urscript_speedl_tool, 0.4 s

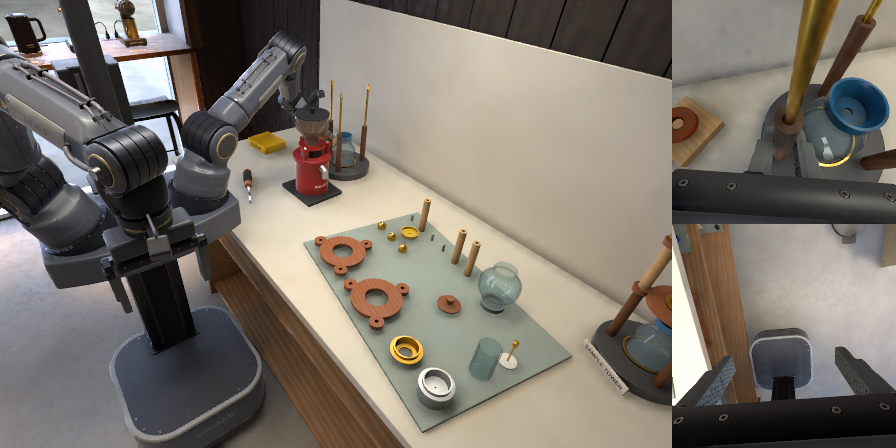R -245 463 441, 0 100 0, -80 0 -60, 110. L 3 666 1476, 67 72 20, 28 0 -96, 19. Base. Camera 781, 2 60 80, 100 -4 0

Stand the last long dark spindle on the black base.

speedl(in_tool([0.000, 0.000, 0.000, 0.00, 0.00, 0.00]), a=5) # right
rq_move(0) # right
speedl(in_tool([0.000, -0.001, 0.000, 0.00, 0.00, 0.00]), a=5) # left
rq_move(178) # left
set_base([0.000, 0.000, 0.000])
